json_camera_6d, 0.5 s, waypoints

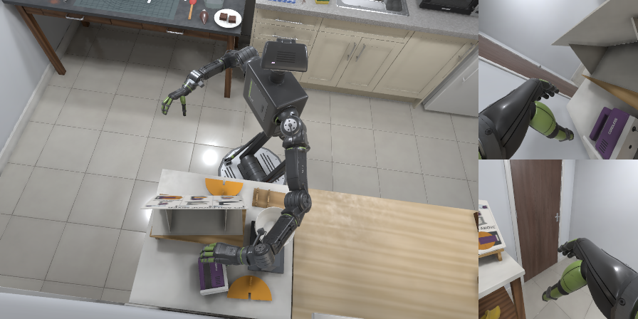R -337 -244 1589, -17 95 26, -82 1 -57, 92, tips 15 -7 124, 21 100 126, 4 100 125, -12 101 122, -28 100 104. L -89 377 1162, -43 57 70, 86 48 14, 88, tips 15 4 124, 21 -99 125, 4 -98 125, -12 -99 122, -27 -98 106. Base. Camera 2295, 8 -45 -89
{"right": {"position": [-0.337, -0.244, 1.589], "rotation": [0.543, 0.308, -0.781, -0.823, 0.008, -0.568], "gripper": 0.092, "thumb": [0.015, -0.007, 0.124], "index": [0.021, 0.100, 0.126], "middle": [0.004, 0.100, 0.125], "ring": [-0.012, 0.101, 0.122], "little": [-0.028, 0.100, 0.104]}, "left": {"position": [-0.089, 0.377, 1.162], "rotation": [0.259, -0.666, 0.700, 0.863, 0.485, 0.141], "gripper": 0.088, "thumb": [0.015, 0.004, 0.124], "index": [0.021, -0.099, 0.125], "middle": [0.004, -0.098, 0.125], "ring": [-0.012, -0.099, 0.122], "little": [-0.027, -0.098, 0.106]}, "base": [0.000, 0.000, 0.000]}

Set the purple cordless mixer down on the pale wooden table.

{"right": {"position": [-0.337, -0.244, 1.589], "rotation": [0.543, 0.308, -0.781, -0.823, 0.008, -0.568], "gripper": 0.092, "thumb": [0.015, -0.007, 0.124], "index": [0.021, 0.100, 0.126], "middle": [0.004, 0.100, 0.125], "ring": [-0.012, 0.101, 0.122], "little": [-0.028, 0.100, 0.105]}, "left": {"position": [-0.097, 0.443, 1.298], "rotation": [-0.104, -0.842, 0.530, 0.992, -0.052, 0.112], "gripper": 0.089, "thumb": [0.015, 0.005, 0.124], "index": [0.021, -0.099, 0.125], "middle": [0.004, -0.099, 0.125], "ring": [-0.012, -0.100, 0.122], "little": [-0.028, -0.099, 0.105]}, "base": [0.000, 0.000, 0.000]}
